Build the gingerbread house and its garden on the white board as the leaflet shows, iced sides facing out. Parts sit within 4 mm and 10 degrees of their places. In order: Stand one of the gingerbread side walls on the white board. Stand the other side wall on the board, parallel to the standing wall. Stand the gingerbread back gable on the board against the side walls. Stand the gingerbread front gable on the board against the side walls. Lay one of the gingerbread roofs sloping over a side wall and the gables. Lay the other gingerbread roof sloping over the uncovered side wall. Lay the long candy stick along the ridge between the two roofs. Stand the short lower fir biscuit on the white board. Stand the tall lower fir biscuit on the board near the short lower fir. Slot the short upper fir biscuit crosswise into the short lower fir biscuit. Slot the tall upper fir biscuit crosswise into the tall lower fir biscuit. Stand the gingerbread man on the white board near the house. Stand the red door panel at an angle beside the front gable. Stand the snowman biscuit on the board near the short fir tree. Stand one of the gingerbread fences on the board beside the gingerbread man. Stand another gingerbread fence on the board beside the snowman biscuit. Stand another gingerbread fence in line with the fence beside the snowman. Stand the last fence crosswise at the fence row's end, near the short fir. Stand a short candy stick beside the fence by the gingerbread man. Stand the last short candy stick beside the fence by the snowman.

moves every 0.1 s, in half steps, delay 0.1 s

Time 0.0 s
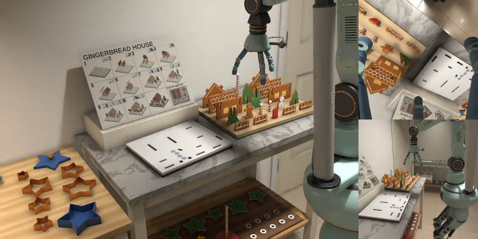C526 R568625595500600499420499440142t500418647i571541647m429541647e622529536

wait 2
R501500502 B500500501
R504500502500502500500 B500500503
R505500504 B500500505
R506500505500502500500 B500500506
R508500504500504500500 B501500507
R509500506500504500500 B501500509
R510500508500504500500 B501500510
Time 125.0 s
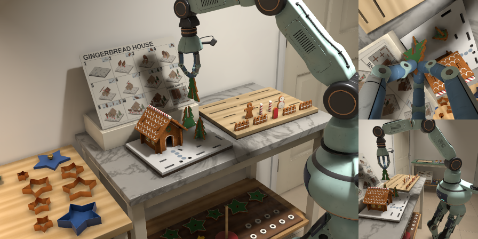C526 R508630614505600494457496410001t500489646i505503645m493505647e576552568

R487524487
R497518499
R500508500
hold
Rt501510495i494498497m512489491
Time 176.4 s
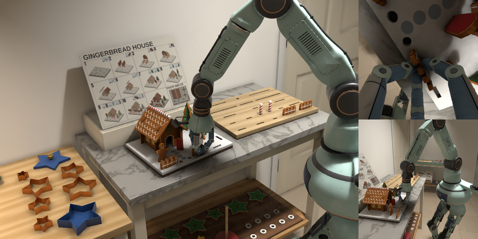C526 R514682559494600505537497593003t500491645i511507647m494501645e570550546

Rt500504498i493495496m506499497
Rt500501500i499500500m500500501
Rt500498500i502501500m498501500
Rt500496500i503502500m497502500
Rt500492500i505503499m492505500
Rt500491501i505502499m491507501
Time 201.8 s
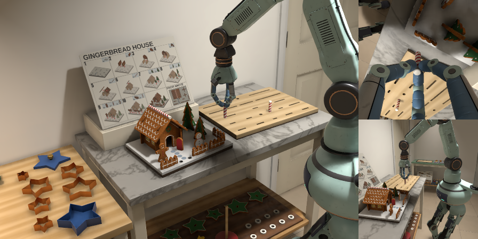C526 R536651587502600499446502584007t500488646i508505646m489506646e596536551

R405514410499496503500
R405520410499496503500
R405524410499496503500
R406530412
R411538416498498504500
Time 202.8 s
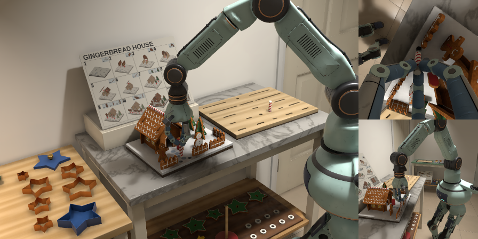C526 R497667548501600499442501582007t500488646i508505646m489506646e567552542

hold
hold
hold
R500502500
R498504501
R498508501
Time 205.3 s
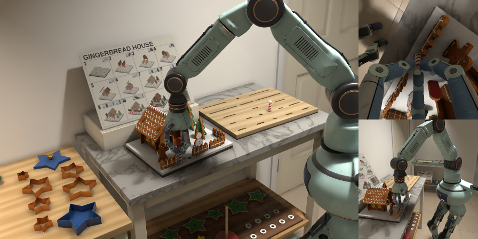C526 R496674548501600499442501582011t500486646i510506646m488508646e563555543

Rt500498500i504503500
Rt500499500i504502500m498501500
R500498500t500499501i503502501
R500480500i502501501
R504460502m499500501
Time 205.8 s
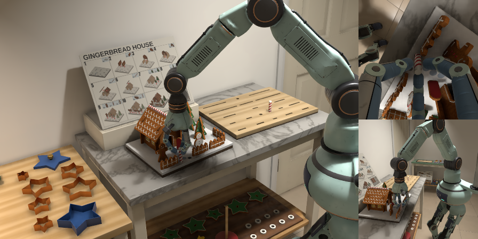C526 R496673548501600499442501582020t500482646i515509646m484510646e563555543

R520452518t500499500
R538456537t500496500i503502500m497501501
R562464562m497501500
R582474582501502497500
R594482591
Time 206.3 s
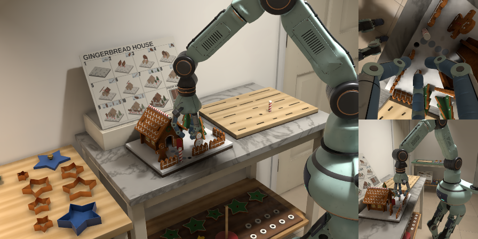C526 R507662559500600499442501582026t500478647i518510647m482510647e573547545

R598490593501502497500
R598496593501504497500
R598498593501504497500
R599500595501504497500
R599502595501504497500
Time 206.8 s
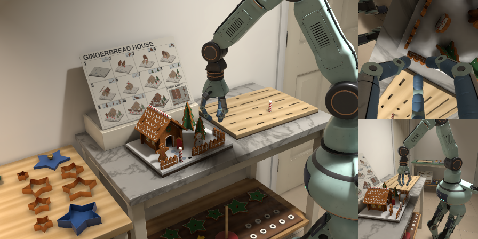C526 R532660584501600498445502584028t500478647i519511647m481511647e587540552

R601504595
R599504595502504499500
R599506595
R599506595502504499500
R599506595503504501500
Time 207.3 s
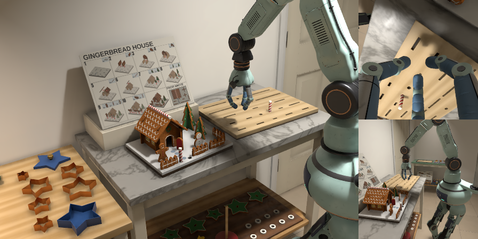C526 R559661610501600498448502585028t500478647i519511647m481511647e596538560

R599506595503504501500
R599508595
R595508593502502499500
R585510582503502498500
R568514567
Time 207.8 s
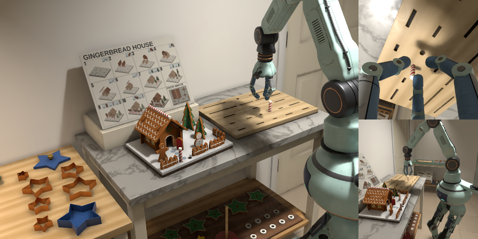C526 R585663636499600498450501587028t500478647i519511647m481511647e603541573

R542520544
R520526523
R507518510
R502506503
hold
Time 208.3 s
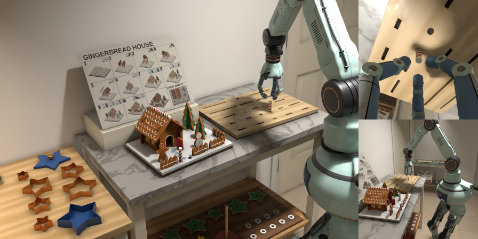C526 R593667644500600499450501587028t500478647i519511647m481511647e606545581

hold
R499518498
R499534498
R500536500
R500528500t500506500i496497500m505498500
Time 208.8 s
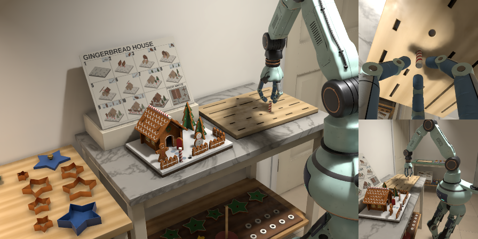C526 R593672644500600499451501587028t500478647i519511647m481511647e605547583

R499516498
Rt500506500i496497500m505497500
Rt500506500i495498500m505497500
Rt500505500i495498500m505497500
Rt500506500i495498500m505497500
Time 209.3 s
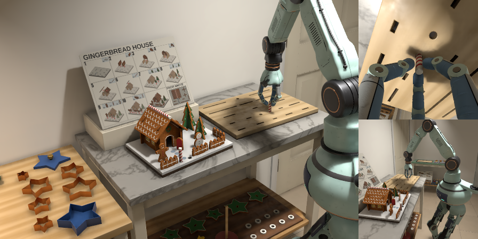C526 R593675644500600500451500587014t500486647i514508647m487508647e604548586

Rt500506500i495497500m505497500
Rt500501499i498499499m502499499
Rt500505497i493496496m507496496
Rt500509494i488493492m512493492
R500498500t500511494i486491491m515492491
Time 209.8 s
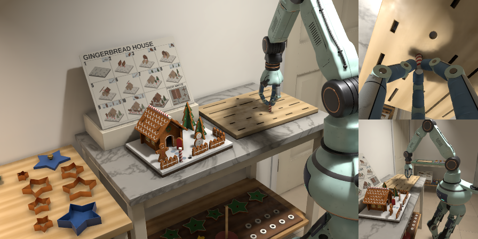C526 R593675644500600500451500587008t500489647i511507647m489506647e604548585

R500486500
R500470500i487492492
R500452500
R497442495
R477438477
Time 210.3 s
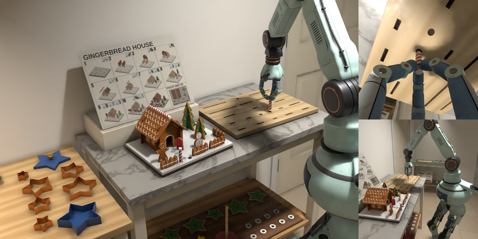C526 R593667644500600500451500587007t500490646i510506646m490506647e605546582

R454440454
R431446431
R414456416497498499500
R406466409497496499500
R402472407497496499500
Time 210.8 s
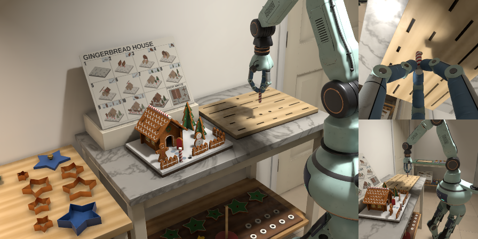C526 R576653627501600500450501586007t500490646i510506646m490506647e604538565

R401476405497496499500
R399480405
R399486405498496501500
R400490406498496501500
R399492405498496501500
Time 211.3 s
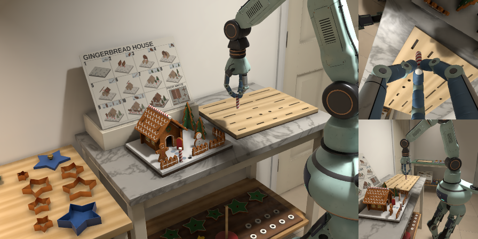C526 R550647601502600500447502584007t500490646i510506646m490506647e601535552

R397496403498496501500
R398500400498496501500
R400506403499496503500
R400516403498496504500
R403526404498496504500
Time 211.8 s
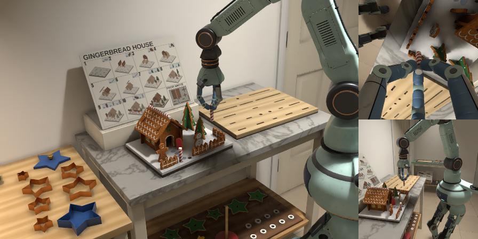C526 R523647574502600500443501582007t500490646i510506646m490506647e592537547

R414546413
R428564426499498503500
R452574451
R475576474
R490564490
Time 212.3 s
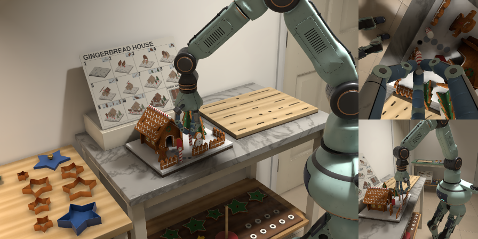C526 R505662555502600500442501581007t500490646i510506646m490506647e575546544

R496544498
R500524500
hold
hold
hold
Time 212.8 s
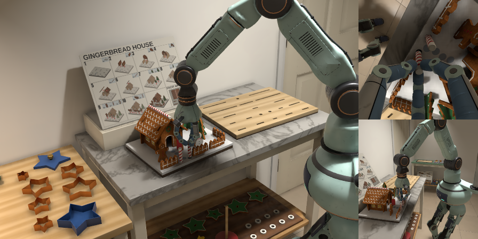C526 R505670554501600500442500581007t500490646i510506646m490506647e569550544

hold
R498502501501500502500
R498506501
R500510500
R500512500
R500512500
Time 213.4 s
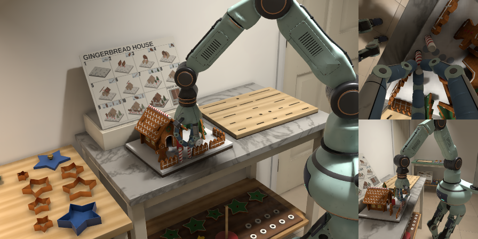C526 R504671554500600500442500581007t500490646i510506646m490506647e569550544

R500510500
R500510500
R500508500
hold
hold
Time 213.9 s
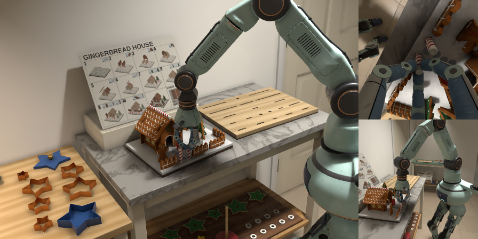C526 R504674554500600501442500581007t500490646i510506646m490506647e568551545

Rt500507496i490495494m510494494
Rt500502499i497498499m503498499
Rt500499500i501501500m499501500
Rt500497500i503502500m497502500
Rt500495500i505503500m495503500
R500502500t500492500i506503500m494503500
Rt500494500i504502500m496502500
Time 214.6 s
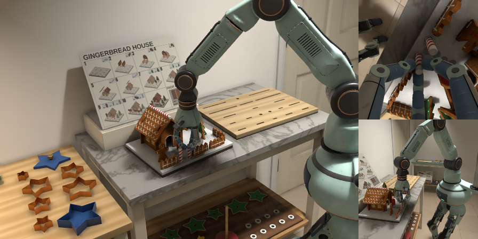C526 R504674554500600501442500581013t500486646i513508647m487507647e568551545

Rt500497500
R502494499
R502474499
R509448499
R530426494
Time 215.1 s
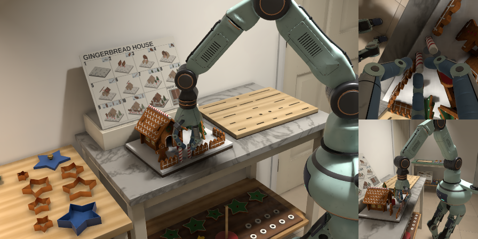C526 R505672554500600501442500581023t500481646i517510647m483509647e569550544

R555412489t500493500i506503500m494504500
R575404485t500481500i516509500m483510500
R582408485t500477500i520511500m480512500
R570428489t500483500
R550452492
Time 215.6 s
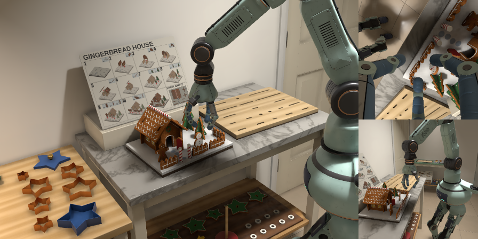C526 R520648551499600501442499581052t500465647i529516647m471517647e591536541

R525476495i503502500
hold
hold
hold
hold
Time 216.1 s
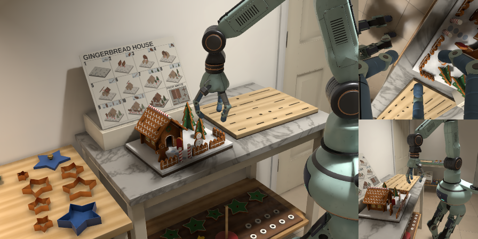C526 R527642550500600500442500581070t500457647i537521647m463522647e600533539

hold
hold
hold
hold
hold
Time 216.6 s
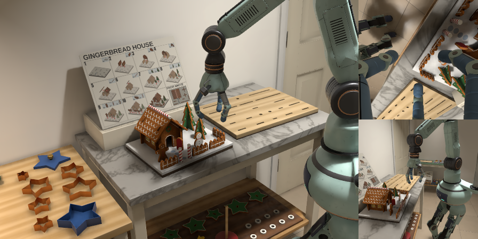C526 R527642550500600500442500581070t500457647i537521647m463522647e600533539

hold
hold
hold
hold
hold
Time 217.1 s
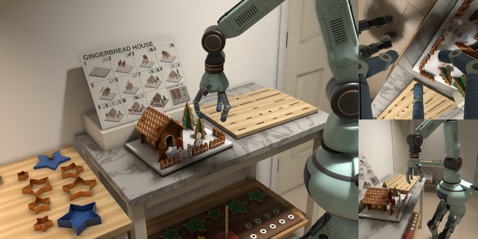C526 R527642550500600500442500581070t500457647i537521647m463522647e600533539

done
